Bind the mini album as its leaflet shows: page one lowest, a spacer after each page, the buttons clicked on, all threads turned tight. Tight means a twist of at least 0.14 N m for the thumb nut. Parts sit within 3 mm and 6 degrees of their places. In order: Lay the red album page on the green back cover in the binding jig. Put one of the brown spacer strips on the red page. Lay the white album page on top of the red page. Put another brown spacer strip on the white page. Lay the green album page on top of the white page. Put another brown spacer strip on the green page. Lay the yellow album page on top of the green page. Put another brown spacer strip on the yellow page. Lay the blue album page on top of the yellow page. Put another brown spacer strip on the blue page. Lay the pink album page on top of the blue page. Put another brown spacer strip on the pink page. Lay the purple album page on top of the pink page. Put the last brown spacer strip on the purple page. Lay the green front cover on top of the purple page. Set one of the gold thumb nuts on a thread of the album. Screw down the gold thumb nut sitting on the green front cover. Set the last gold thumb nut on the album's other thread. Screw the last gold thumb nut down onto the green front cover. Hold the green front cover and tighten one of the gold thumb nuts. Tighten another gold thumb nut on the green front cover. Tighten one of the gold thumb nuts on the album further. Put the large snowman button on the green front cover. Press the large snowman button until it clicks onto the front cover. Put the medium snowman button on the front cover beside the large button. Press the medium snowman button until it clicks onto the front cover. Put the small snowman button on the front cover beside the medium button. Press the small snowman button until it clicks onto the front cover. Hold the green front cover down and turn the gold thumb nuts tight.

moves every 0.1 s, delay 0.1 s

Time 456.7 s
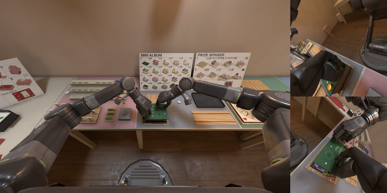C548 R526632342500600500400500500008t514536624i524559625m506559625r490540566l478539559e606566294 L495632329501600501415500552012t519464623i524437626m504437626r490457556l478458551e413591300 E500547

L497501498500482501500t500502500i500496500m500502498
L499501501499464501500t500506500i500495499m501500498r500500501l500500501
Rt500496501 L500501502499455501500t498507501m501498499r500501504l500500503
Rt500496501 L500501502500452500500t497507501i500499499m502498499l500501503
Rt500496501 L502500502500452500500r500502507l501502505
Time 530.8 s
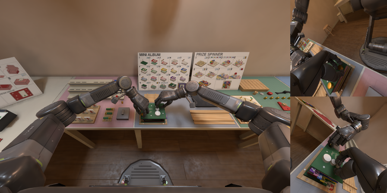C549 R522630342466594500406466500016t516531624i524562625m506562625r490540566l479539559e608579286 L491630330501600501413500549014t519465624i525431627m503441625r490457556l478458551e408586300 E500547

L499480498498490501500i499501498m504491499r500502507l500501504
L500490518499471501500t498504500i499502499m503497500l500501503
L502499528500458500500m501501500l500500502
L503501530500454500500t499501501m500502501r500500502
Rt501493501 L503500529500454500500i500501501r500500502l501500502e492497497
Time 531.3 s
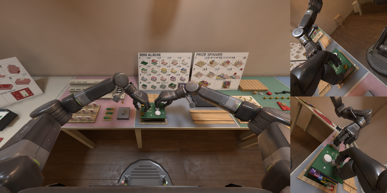C548 R522630343466594500406466500017t514530624i524562625m506563625r490540566l479539559e608580288 L492624338500600500400500507026t516473624i523432625m507432625r490459563l478460556e404585300 E500547

L503499530500453500500i500501500r500500502
L503502522501464500500t499500500r500500502l500500502
L502509510501482500500
L500515502
Rt500493502 L499516499
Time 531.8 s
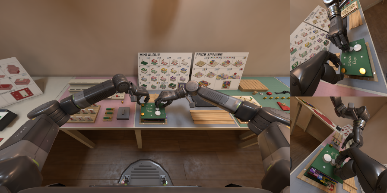C548 R522630343466594500406466500017t515531624i524562625m506563625r490540566l479539559e608580288 L493627349500600500413500450025t515473625i523433625m506433625r490459566l478460559e404586299 E500547

L499512499l501501501
L500505499
hold
hold
hold
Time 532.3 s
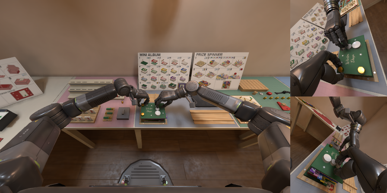C548 R522630343466594500406466500016t515531625i524562625m506563625r490540566l479539559e608580288 L493631349500600500413500450025t515473624i523433625m506433625r490460566l479461560e405587298 E500547

Lt500495500i500504500m500505500
Rt501493501 Li500509500
Lt500495500i500504500m500505500
Lt500495500i500504500m500505500
Rt500494501 Lt501491497i500503499m500504498r500500499
Lt503475490i498511496m499510495r500500497l500500498
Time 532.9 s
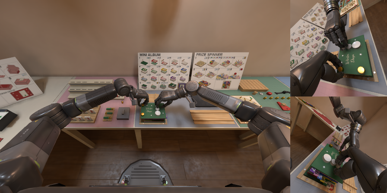C548 R522630343466594500406466500016t515531624i524562625m506563625r490540566l479539559e608580288 L493631348500600500413500450014t515469625i524439625m506440626r490460566l479461560e405587298 E500547

Lt505463481i497518492m499516491
Li497518492m499514492r500500497l501500497
L500498499500506500500i497520492m499514493r500500497l501499497
L500498497500518500500t505466483i496519492
L499498497500526499500t505469485i496518493m500513494r500500497l500500498
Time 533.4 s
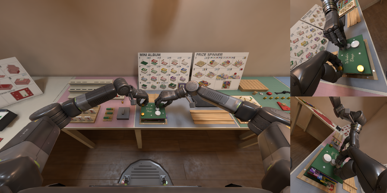C548 R522630343466594500406466500017t515531624i524562625m506563625r490540566l479539559e608580288 L493631348500600500410500457008t515464623i525440625m505443624r490460562l479461556e405587298 E500547

L499498497500528499500t504472487i496517493m501512495r500500497l500500498
Rt500495501 L499498496500529500500t502474489m502510496l500500498
L499498495500529500500t499478491i496516494m501508496r499499497l500499498
L498498494499529500500t497480492i496515495m501506497l500499498
L497498493499530500500t495484494i496514495m501505498
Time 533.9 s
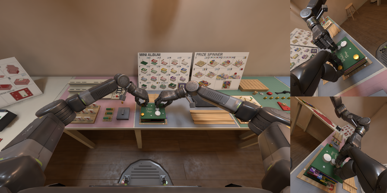C548 R522630343466594500406466500016t516532624i524562625m506563625r490540566l479539559e608580287 L492631348501600501400501507007t520463623i525437626m505444624r490459558l479460553e409586301 E500547

L497498493499530500500t494487495i497514495m501503498r500499499l500499499
Rm500499500 L496499493499530501500t493488495i498516494r500499499l500499499
L495499492499524501500t492489495i498518493m501502498
L495499492498512501500t498484493i498514495m501505497r500499499
Lt500480491i497515495m501507496
